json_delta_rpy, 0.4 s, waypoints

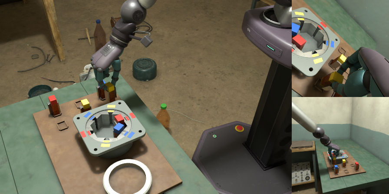R 656 -29 116, 0 -1 -100, 96 29 0, 6, tips 15 32 124, 16 61 125, 6 44 66, -9 41 58, -21 40 53. Camera 815 729 736, -26 -70 -66, -94 35 0

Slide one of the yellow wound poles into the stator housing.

{"arm": {"position": {"x": 5.0, "y": 15.6, "z": 50.0}, "rotation": {"roll": 0.4, "pitch": -0.1, "yaw": 19.3}, "grip": 0.00, "thumb": {"thumb_x": 1.9, "thumb_y": 17.3, "thumb_z": -5.7}, "index": {"index_x": 2.3, "index_y": -15.5, "index_z": -5.8}, "middle": {"middle_x": 0.0, "middle_y": 0.0, "middle_z": -2.9}, "ring": {"ring_x": -0.1, "ring_y": 0.5, "ring_z": -1.0}, "little": {"little_x": 0.3, "little_y": 0.5, "little_z": -1.0}}}
